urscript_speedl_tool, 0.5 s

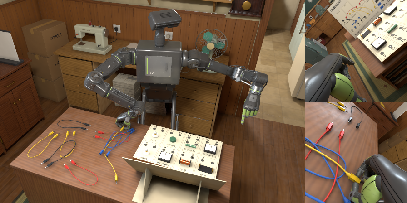R -171 1052 1177, -1 100 0, -90 -1 43, 5, tips 17 33 106, 18 60 108, 6 44 74, -10 40 66, -21 39 60. L 523 858 1075, -1 100 0, 46 0 89, 72, tips 15 12 123, 15 -106 124, 6 -44 74, -10 -40 66, -22 -39 60. Base. Camera 1827, 1 58 82, 100 -1 0

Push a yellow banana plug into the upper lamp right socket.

speedl(in_tool([0.000, 0.000, 0.000, 0.00, 0.00, 0.00]), a=5) # right
rq_move(255) # right
set_thumb([0.002, 0.012, -0.005]) # right
set_index([0.003, -0.010, -0.006]) # right
set_middle([0.000, 0.000, -0.004]) # right
set_ring([0.000, -0.001, -0.004]) # right
set_little([0.000, 0.000, -0.004]) # right
speedl(in_tool([0.000, 0.000, 0.000, 0.00, 0.00, 0.00]), a=5) # left
rq_move(64) # left
set_thumb([0.000, 0.000, 0.000]) # left
set_index([0.000, 0.000, 0.000]) # left
set_middle([0.000, 0.000, 0.000]) # left
set_ring([0.000, 0.000, 0.000]) # left
set_little([0.000, 0.000, 0.000]) # left
set_base([0.000, 0.000, 0.000])
